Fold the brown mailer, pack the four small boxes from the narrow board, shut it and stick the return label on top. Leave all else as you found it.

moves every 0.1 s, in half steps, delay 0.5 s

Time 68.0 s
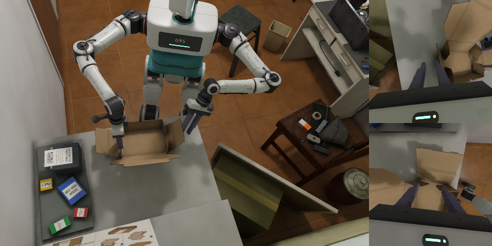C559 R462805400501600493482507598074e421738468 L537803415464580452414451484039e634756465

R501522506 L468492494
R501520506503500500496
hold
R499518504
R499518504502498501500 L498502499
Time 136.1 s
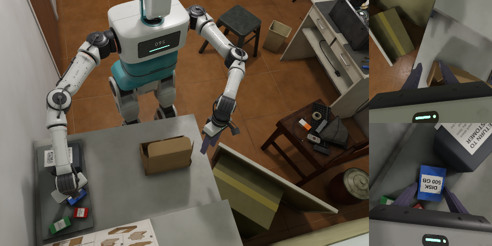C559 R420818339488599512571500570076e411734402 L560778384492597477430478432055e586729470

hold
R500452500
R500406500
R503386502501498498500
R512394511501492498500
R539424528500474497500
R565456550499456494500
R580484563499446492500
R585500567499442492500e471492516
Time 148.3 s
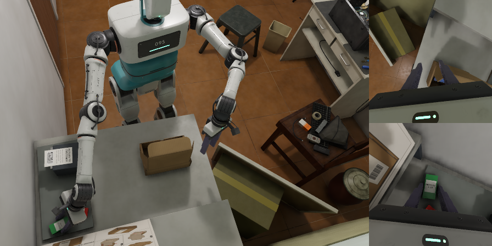C559 R413817306457586472446500584039e440746399 L560778384492597477430478432055e586728471

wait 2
R500456497e455446487
R501412496e428406487
R500390500
R501396506
R509416514503494500500
R519446529503486500500
R523462537500484500500e426456520
R530474547501480498500e423474523
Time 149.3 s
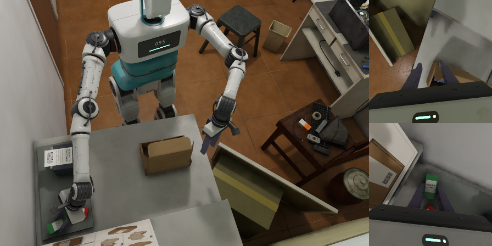C559 R413808305457585472446501584038e432736398 L560778384492597477430478432055e586728471

R544490562503472500500e420488528
R552500575503466500500e418498534
R557504584502464497500e428498534
R561504589504462498500
R563506593504460498500
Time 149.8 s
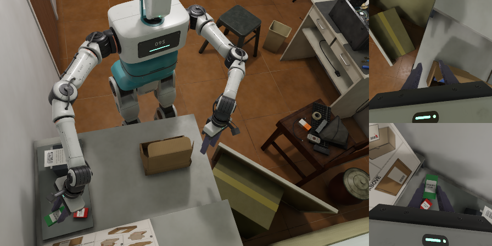C559 R416787311459586468439500579038e416718401 L560778384492597477430478432055e586728470

R563506593504458498500
R563506593503458500500
R563508593504460501500
R563508593506460499500
R565506594506460499500
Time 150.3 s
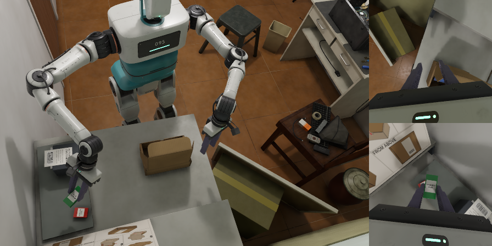C559 R431786331472586458417501556038e395717411 L560778384492597477430478432055e586728470

R565506594506460499500e492496507
R565506594510460500500
R566506593510464503500
R568506590508470503500
R573504586506476505500
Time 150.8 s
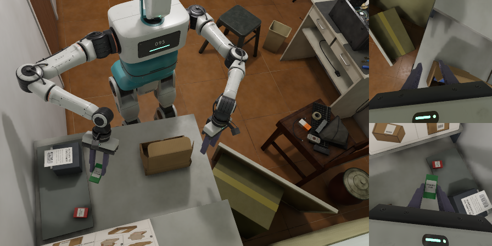C559 R448787357490587452402501521038e385720418 L560778384492597477430478432055e586728471

R578504579504480505500e579460456
R586510568498484503500e601460453
R594514551493490500500e622468455
R600520536494494495500e628482464
R604524524495496494500
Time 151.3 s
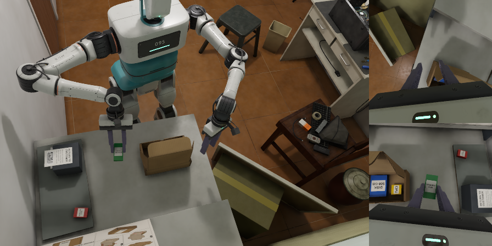C559 R466788382505590456401499487038e388718416 L560778384492597477430478432055e586728470

R606526521495496494500
R606526518496496492500
R606526518496498492500
R595522515
R556512509
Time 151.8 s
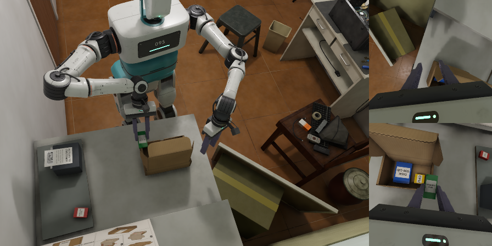C559 R491791398509588454403496475038e418708403 L560778384492597477430478432055e586728470

hold
R500498497
hold
R501506491
R508526466500498500500
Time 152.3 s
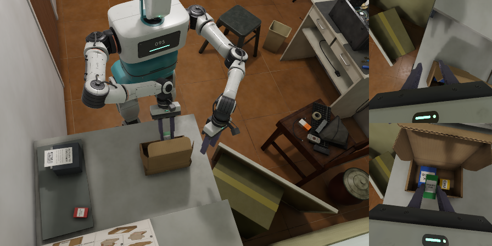C559 R519798403513586450404500474038e450713401 L560778384492597477430478432055e586728470

R512546447
R509554457
R507554480
R503544492
R502532494500500500510
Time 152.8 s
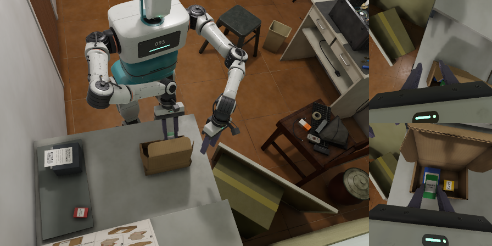C559 R522799402514586451404500473038e451714401 L560778384492597477430478432055e586728471

R500516497
R500504500
hold
hold
hold
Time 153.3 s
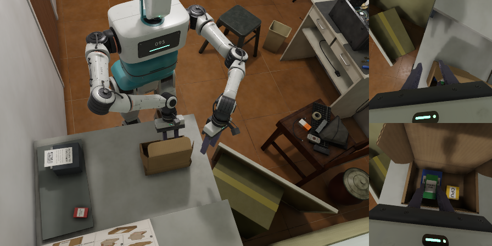C559 R524813394514586451404500472038e452723400 L561778384492597477430478432055e586728471

hold
hold
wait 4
R491464519e499468504
R484426538e491448506
R480414547
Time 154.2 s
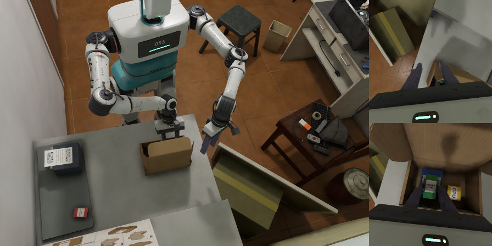C559 R524815393514586451404500473048e452723400 L560778384492597477430478432055e586728471

R471424543
R444450516504506508500
R413474486509512511500
R398486473513512512500
R395488470515512513500
R398488470516512512500
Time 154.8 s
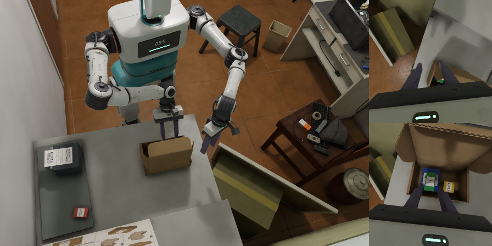C559 R520800401515586451404501472048e450715401 L560778384492597477430478432055e586728471

R400488467517510510540e391500517
R405490458520508507540e395506525
R411492445519508504540
R423496429514508501540
R433498419507506498529
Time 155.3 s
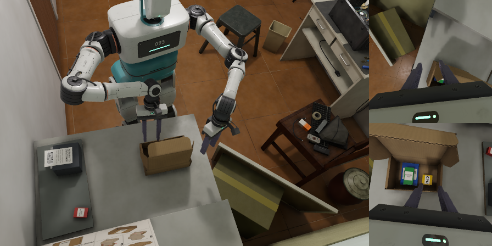C559 R496793398502591459402494481048e429710401 L560778384492597477430478432055e586728471

R441500415501504496500
R443500411498504493500
R442498410496506495500
R443498411495506496500
R443500411492506497500e485504511
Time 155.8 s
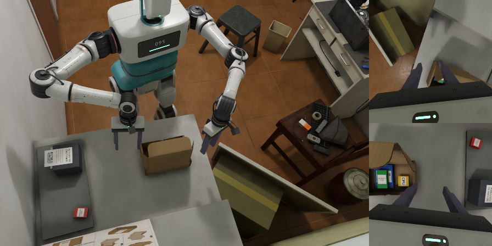C559 R472791383498597475401494487088e401714408 L560778384492597477430478432055e586728471

R444500410492506497500
R444500410491506499500
R445502413493506500500
R445504413493506500500
R446508411490506500500
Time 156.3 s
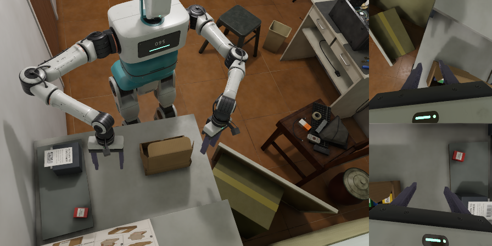C559 R455791359502596473400499492090e390720414 L560778384492597477430478432055e586728471

R446512411487506501500
R449512418487506501500
R469508450
R493502482
R502498497497500500500
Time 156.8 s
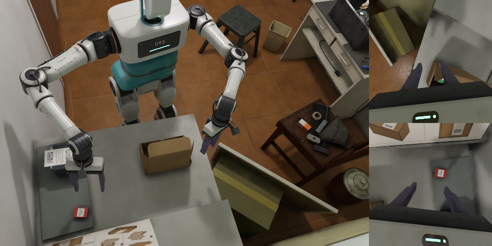C559 R439792335501595468400501497090e390721414 L560778384492597477430478432055e586728471

R502500501
hold
R501506498
R502540494e509504494
R501574491e515514489
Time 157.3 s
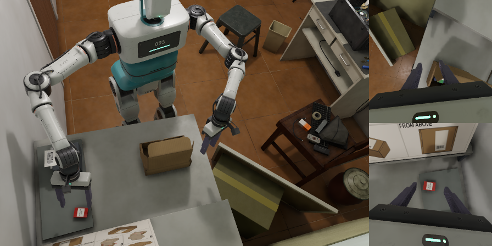C559 R430794321500592462400500500090e393723412 L560778384492597477430478432055e586728470

R501586491499498502500e515524489
R501578496e514522491
R501562498
R500544500
R500524500
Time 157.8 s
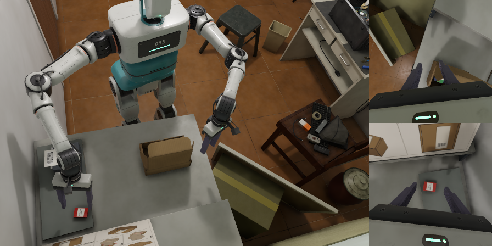C559 R430800320500592461400500500090e393723411 L560778384492597477430478432055e586728470

hold
hold
R500498500500500500460
R500500500500500500460
R500500500500500500460
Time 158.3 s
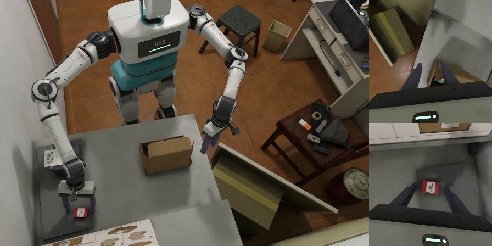C559 R430817319500592461400499499090e398729408 L560778384492597477430478432055e586728471

hold
R500500500500500500479
hold
hold
hold
R500500500500500500490
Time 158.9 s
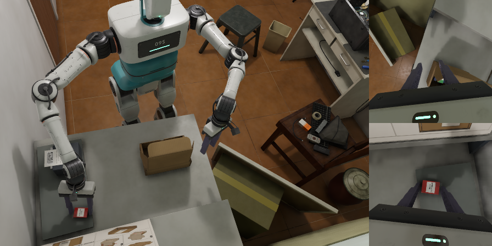C559 R430817319500592461400499499058e398729408 L560778384492597477430478432055e586728471

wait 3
R500452500
R502404501
R504386505
R508398513
R527426542500496500500
R544456572500494500500
R555482587500492500500e471490523
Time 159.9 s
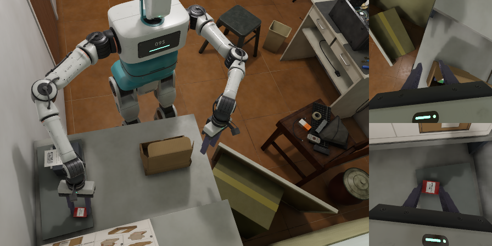C559 R430814319500592460400499499053e397728409 L560779384492597477430478432055e586728471

R559500592503492500500
R559506595503492500500
R561508596503492500500
R561506596503492500500
R561506596503490500500
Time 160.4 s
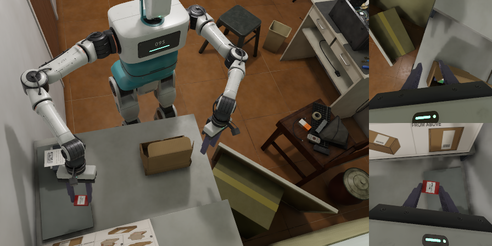C559 R436790328501592460400500497053e389722414 L560779384492597477430478432055e586728470

R561506596501490498500
R559506595501492498500e518488489
R559506595503492500500e527478483
R559506595502490501500e538482476
R563508593502490501500e551484468
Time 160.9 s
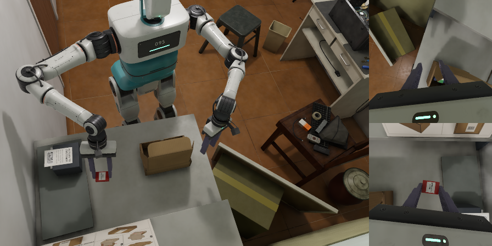C559 R453790354504592460401499490053e385722417 L560778384492597477430478432055e586728470

R569510585501492498500e566478464
R581516569501492498500e590478459
R591524554503492500500e611486457
R599530540503494500500e617492462
R595528530501494498500
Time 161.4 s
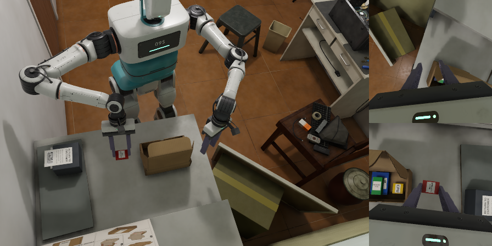C559 R470792380507592461402499481053e391718414 L560778384492597477430478432055e586728470

R559518518
R520506507
hold
hold
hold
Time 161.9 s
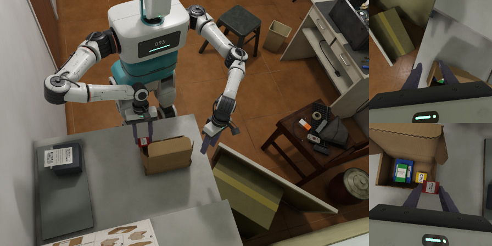C559 R493797397509592462403499475053e418714402 L560778384492597477430478432055e586728470

hold
R506524472
R513550448
R512560457
R507556478
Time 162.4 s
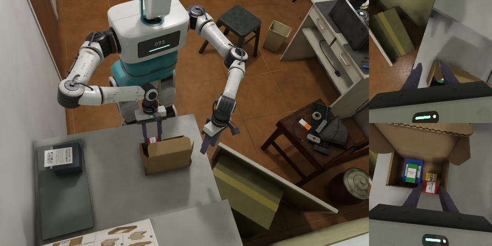C559 R500799399511592462404500473053e426714400 L560778384492597477430478432055e586728470

R504544488
R503532492498500499511
R501518496
hold
hold
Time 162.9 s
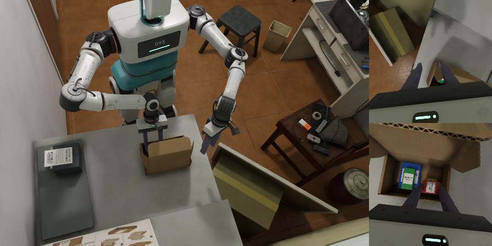C559 R502808391510592463404499473053e428719399 L560779384492597477430478432055e586728471

hold
hold
R495460516
R488422533e484452508
R480412547
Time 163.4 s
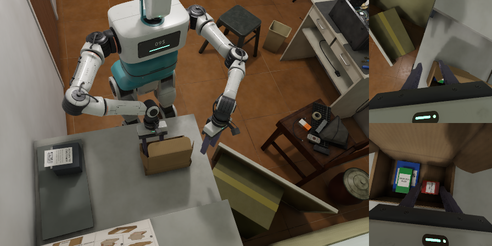C559 R503815389510592462404500473064e429724398 L560778384492597477430478432055e586728471

R471422546502500501500
R450446511506506499500
R428466472509512494500
R417476454510514493500
R418478453510514493491
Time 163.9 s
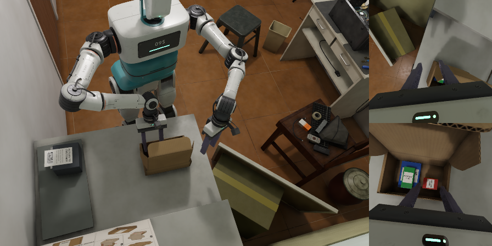C559 R501804394511592462404500473064e427719399 L560778384492597477430478432055e586728470

R425476447510516493500
R435472440510518493500
R459470428512518494500
R481470417513520492500e500490503 L498500499
R501468411513520492500 L487500491
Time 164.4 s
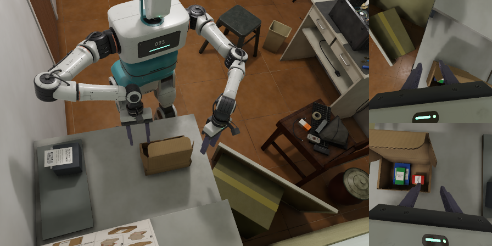C559 R484792392512593467402506481064e405715406 L560778384492597477430478432055e586728471

R517466413513520492500 L475500484
R541472431513520492500 L469500482
R566478454510520493500 L470500480500502500500
R584486487509518494500 L471500482
R587496514508512496500 L472498484
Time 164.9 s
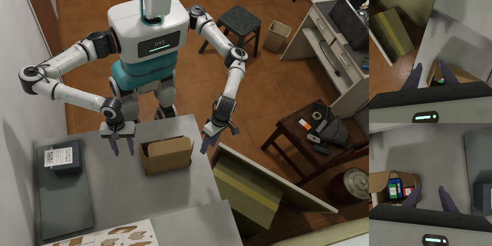C559 R472784373515596475401516500055e390718414 L560778384492597477430478432055e586728470

R555500516502506497500e541488488 L483498490
hold
hold
R498500499
hold
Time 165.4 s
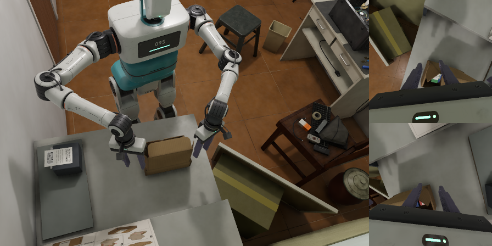C559 R488778360518597484404521519055e406713406 L552778379492597477429478433055e578727466

hold
R512500507 L486500499
R525498513 L470500498
R531498518 L465500497
R530500517 L468498496
R531500515501500498500 L467498498
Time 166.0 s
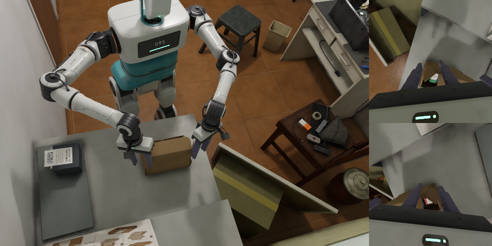C559 R492778362519597484405522520055e411712404 L550778378492597477429478433055e575727465

R527500517 L468500499
R516502526500498493500 L473504513496504505500
R501506536498494489500 L479508529491506509500
R493512540496490485500 L486512537489508512500
R492514539497488483500 L486514537489512512500
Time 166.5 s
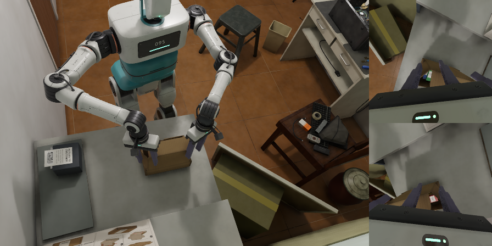C559 R498778365519597484404522520055e416711403 L543778378492597477429478433055e572727463

R491520536499488482500 L487520535491514513500
R491524533497486483500 L488524533491514513500
R491526533499484484500e454520519 L488528533492516511500
R493528530499482487500 L488532531492520511500
R496530526499480487500 L488534526493522510500
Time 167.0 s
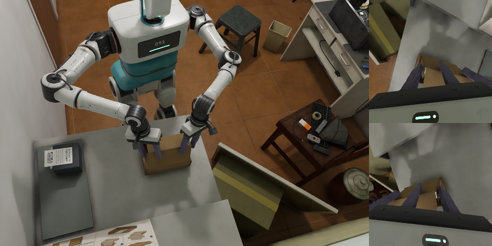C559 R501779373526595484406529516055e411713404 L537779383486595472428471437055e580730467

R495534524501478488500 L491538523496522509500
R496538522501476491500 L490540520497524508500
R496536519500478493500 L493534520496522505500
R497522510499486494500 L506486519498514503500
L514438518503500502500
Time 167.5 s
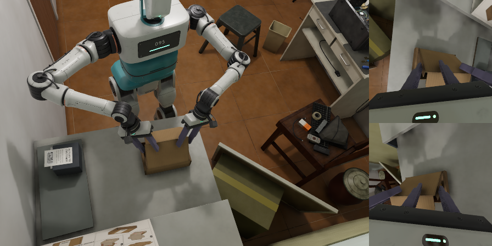C559 R499785382543589486410543502055e397719409 L534785392471590466424457452055e593740477

L502434511517472497500
L486460505531448495500
L477480498539434494500
R500502500 L478488493542430493500
L476490495541428495500
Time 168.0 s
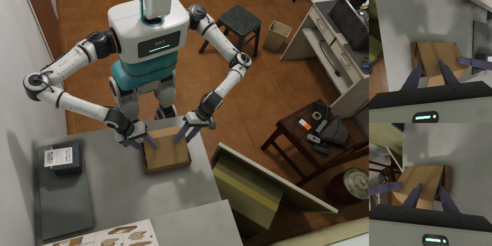C559 R498794387552585495415551485055e392725412 L533791398459586469419451468055e597747483

L475490497539428494500
L477496498536428492500
L477502501534426488500
L478510503530426482500
L480512503524430481500
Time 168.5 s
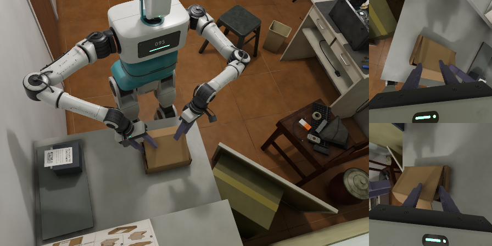C559 R498794387552585495415550485055e392725412 L530780399476595479444469424055e589734473

L490508503514456488500
hold
hold
hold
L498502499
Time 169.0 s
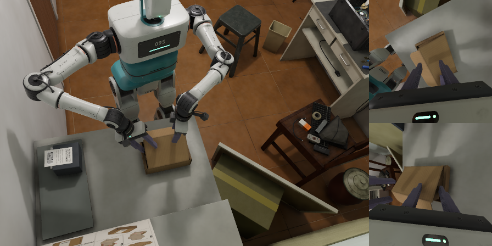C559 R498794387552586495415550485055e392725412 L523780399493600502508503400055e566726461

hold
hold
L500518507492500497495
L501536513486500495500
L501540516486500495500
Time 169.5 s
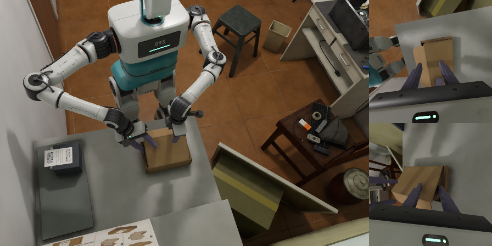C559 R498794387552586495415550485055e392725412 L522781400497600507527508404055e560725459

R498496496 L499536514490500497500
R484474474 L498530513491498499500
R477452446 L499522509492498497500
R498460429503496500500 L499514504
R527482418506492499500
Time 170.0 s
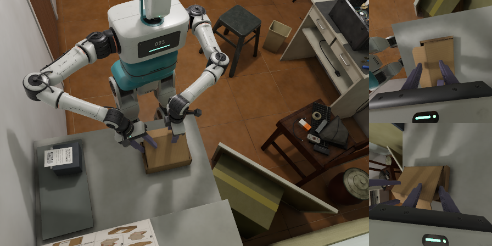C559 R498794387552585495415550485055e392725412 L522785401500600502527502404055e565727461

R550498418508490499500e579494456
R558508424507488498460e592500456
R559520436507488498460
R559540454507490498460
R551562488504492498500
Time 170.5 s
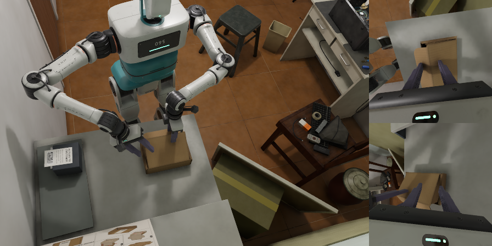C559 R495787377552585497415551484055e392724412 L521792404502600494528493404050e571731463

R539578521502494497460
R528582540502496497473
R520574544501496498500
R512558538
R506540529
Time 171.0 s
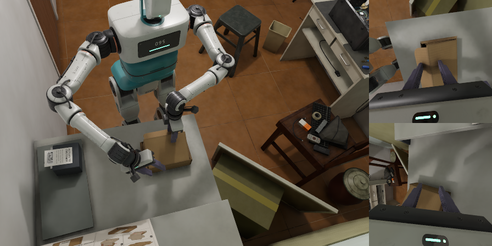C559 R510791359553584510419554479048e417727400 L522792404502600494528494404050e571730463

R501520516
R499506504
hold
hold
R499502504e497492500 L502498497496502499497
